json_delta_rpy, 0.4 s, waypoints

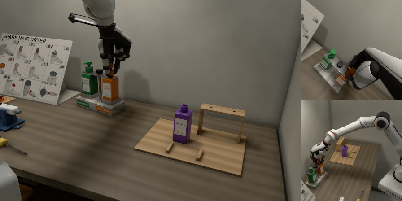R 710 314 1004, -1 1 -100, 87 48 0, 23, tips 22 43 176, 34 88 178, 9 88 178, -14 61 79, -31 59 72. Base. Camera 61 -552 1306, 67 65 -37, 71 -71 4

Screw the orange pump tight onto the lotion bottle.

{"arm": {"position": {"x": -0.5, "y": 1.1, "z": -0.2}, "rotation": {"roll": -0.5, "pitch": -0.4, "yaw": -15.6}, "grip": 0.06, "thumb": {"thumb_x": 1.0, "thumb_y": 9.0, "thumb_z": -2.1}, "index": {"index_x": -1.7, "index_y": -5.0, "index_z": -1.5}, "middle": {"middle_x": -0.2, "middle_y": -5.3, "middle_z": -1.8}, "ring": {"ring_x": -0.2, "ring_y": 0.5, "ring_z": -0.5}, "little": {"little_x": 0.6, "little_y": -0.1, "little_z": 0.1}}, "base": {"forward": -0.1, "left": 0.2, "turn_left": 0.0}}
